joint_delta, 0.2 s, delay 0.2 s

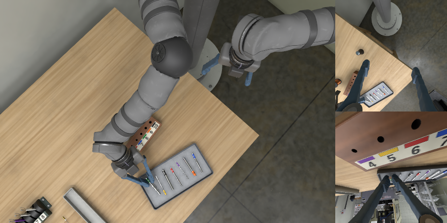R joints 99 -8 133 80 99 76 40, 709 -348 878, 60 34 -72, -50 87 0, 6. L joints 106 14 -91 105 -109 107 -148, 414 -36 1063, 0 0 -100, 43 90 0, 124. Camera 615 -260 1785, -16 3 -99, 17 98 0

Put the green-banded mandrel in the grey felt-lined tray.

R503499499502498501501510
